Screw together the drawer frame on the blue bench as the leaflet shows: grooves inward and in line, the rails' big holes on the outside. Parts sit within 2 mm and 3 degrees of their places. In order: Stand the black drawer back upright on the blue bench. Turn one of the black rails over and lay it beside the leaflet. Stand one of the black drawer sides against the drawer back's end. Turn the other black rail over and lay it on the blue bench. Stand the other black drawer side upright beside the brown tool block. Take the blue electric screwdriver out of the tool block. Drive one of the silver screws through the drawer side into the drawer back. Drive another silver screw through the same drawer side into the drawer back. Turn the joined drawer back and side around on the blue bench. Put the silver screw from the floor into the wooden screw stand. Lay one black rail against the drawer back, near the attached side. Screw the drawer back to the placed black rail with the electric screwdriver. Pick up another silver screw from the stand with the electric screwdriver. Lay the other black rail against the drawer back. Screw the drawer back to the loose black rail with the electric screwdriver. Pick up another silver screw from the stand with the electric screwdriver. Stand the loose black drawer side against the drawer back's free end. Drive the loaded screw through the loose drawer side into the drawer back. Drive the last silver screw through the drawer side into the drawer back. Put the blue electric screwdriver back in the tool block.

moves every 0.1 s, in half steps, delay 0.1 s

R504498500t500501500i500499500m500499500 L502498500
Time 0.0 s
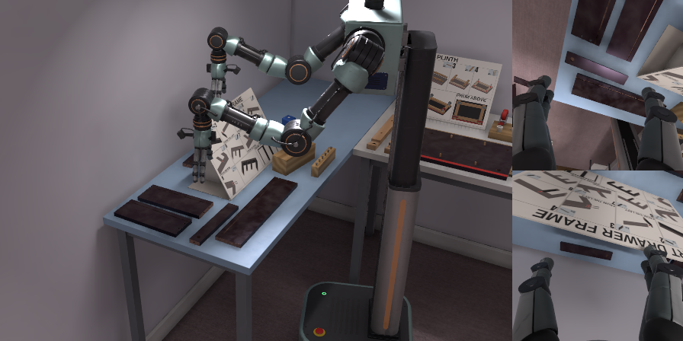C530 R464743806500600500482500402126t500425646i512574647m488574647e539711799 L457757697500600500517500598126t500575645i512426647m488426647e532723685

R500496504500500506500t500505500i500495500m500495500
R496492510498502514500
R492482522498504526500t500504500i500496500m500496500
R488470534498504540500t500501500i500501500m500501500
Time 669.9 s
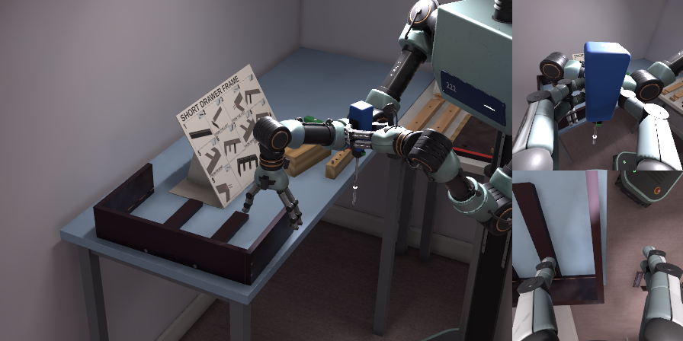C530 R509782678501600501589500454126t500426646i512573647m488573647e574739721 L558711660448523582584499554035t500529646i512477644m488477644e638753642

hold
R504492502 L504492500
R504480502e498480500 L504480500e498480496
R502462502e498462500 L502462502e498462498
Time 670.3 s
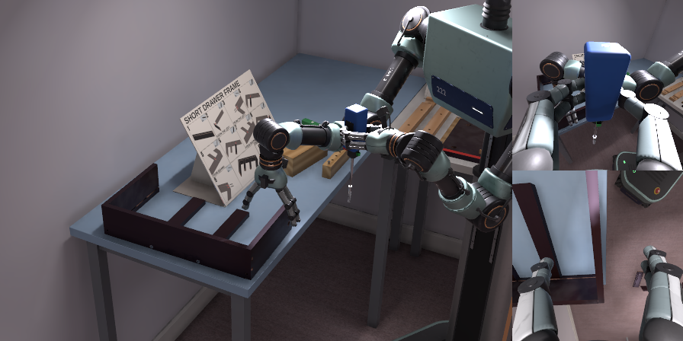C530 R509781678501600501589500454126t500425645i512574647m488574647e574739721 L558711660448523582584499554035t500529646i512477644m488477644e638753642

R502450502e496450500 L502448502e496452498
R502446502e496452498 L504446504e494452496
R502452502e496454498 L504450502e496456496
R502462500e498456500 L502460502e502458500
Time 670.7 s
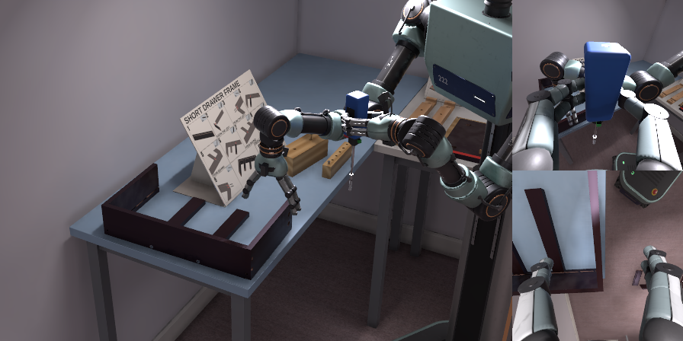C530 R509771678500600501589500454126t500424645i512574647m488574647e574731721 L558701660448523582584499554035t500529646i512477644m488477644e637744642

R502480502e498470502 Le504472502
hold
hold
hold
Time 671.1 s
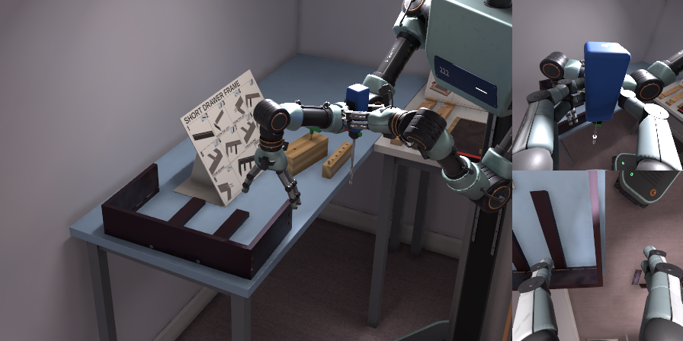C530 R509768679501600501589500454126t500424645i512574647m488574647e574725721 L558698660448523582584499554035t500529646i512477644m488477644e638739643

R502496500
hold
B504499500
B511497499
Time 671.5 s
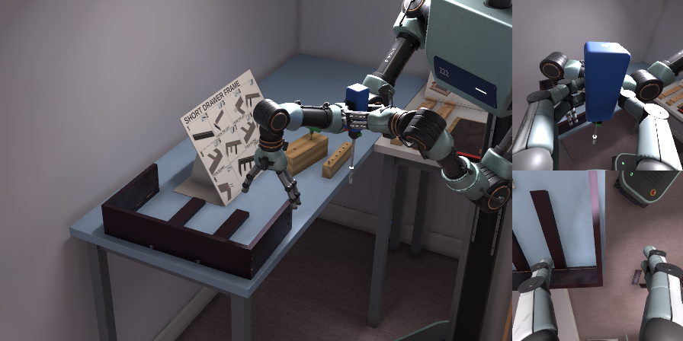C530 R509768678501600502589500454126t500424645i512574647m488574647e574725721 L558698660448523582584499554035t500529646i512477644m488477644e638739642

B520494498
B528491497
B537488496
B543486495
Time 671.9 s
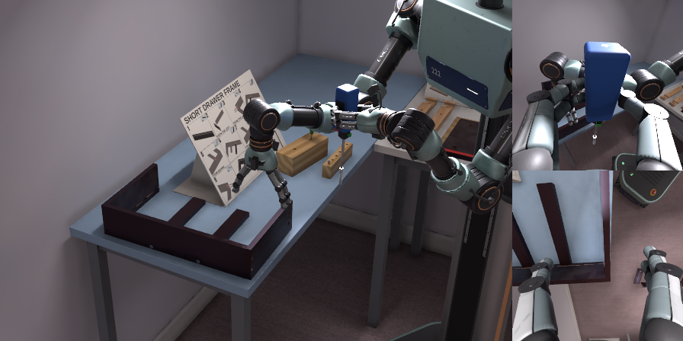C530 R500767677500600501589501454126t500424645i512574647m488574647e566725719 L549697659448523583585500553035t500529646i512477644m488477644e630739641

B549485494
B553484493
B558482493
B561480492
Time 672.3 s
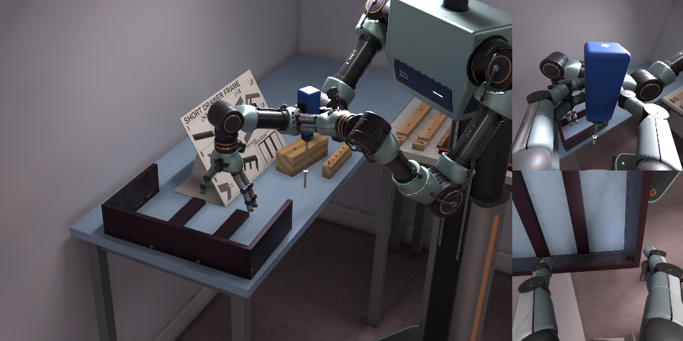C530 R477768676500600502588500452126t500424645i512574647m488574647e546725717 L526698656450523584586499551035t500529646i512477644m488477644e609739637

B562480492
B564480492
B562481493
B560481493
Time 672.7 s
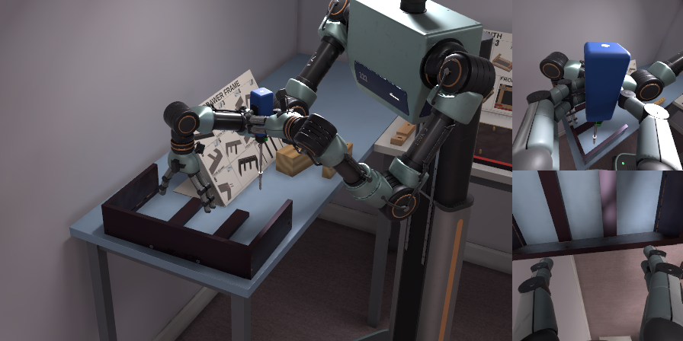C530 R449768674501600501587500450126t500424645i512574647m488574647e520725714 L498698654452523585587499550035t500529646i512477644m488477644e581739633

B556482493
B552484493
L504496502 B545486494
B539488495
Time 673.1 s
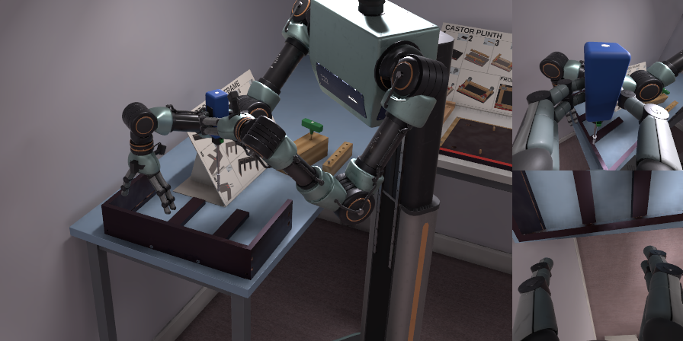C530 R425768674501600501586500448126t500424645i512574647m488574647e496725712 L473698652454523586588499548035t500529646i512477644m488477644e555739630

B532490496
B524493497
B516495498
hold
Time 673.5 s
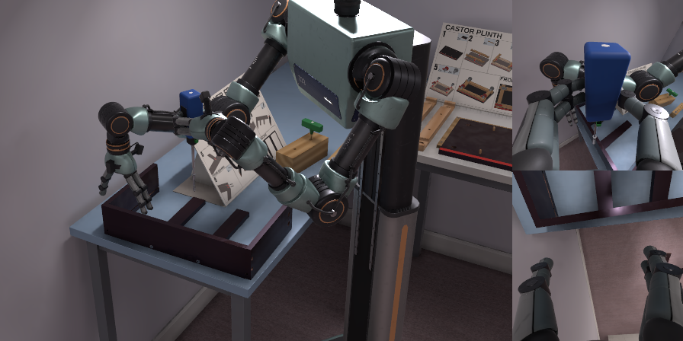C530 R412768674501600501585500448126t500424645i512574647m488574647e482725711 L460698652455523586588499547035t500529646i512477644m488477644e539739628

hold
hold
R504498504500510500500t500508500i500493500m500493500 L508504498498500502500 B501500500
R498506510500524500500t500512500i500488500m500488500 L500516492494500504500
